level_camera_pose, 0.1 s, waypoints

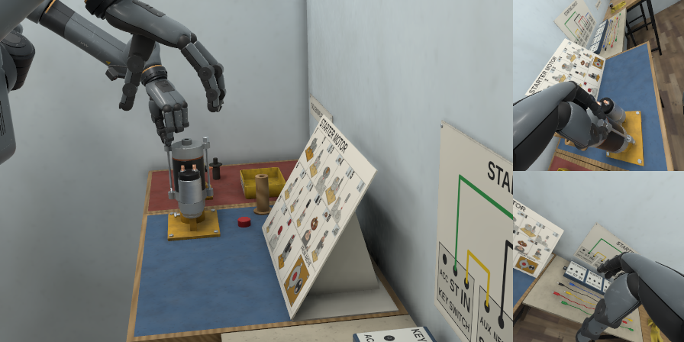R -120 176 869, 0 100 0, 100 0 -6, 96, tips 17 -13 122, 29 106 123, 6 107 125, -18 107 121. L -224 398 1516, 1 100 0, -65 1 76, 1, tips 17 -34 123, 25 -59 124, 6 -44 74, -13 -40 66. Base. Camera 1461, -1 31 95, 100 5 0
R470544467500600500600500494096t500500500i500500500m500500500r500500500 L444599629501600500435501576001t500500500i500500500m500500500r500500500 B500500500

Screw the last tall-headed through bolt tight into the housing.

L444599628502600500521499598000t502484495i499514495m500500495r500500495
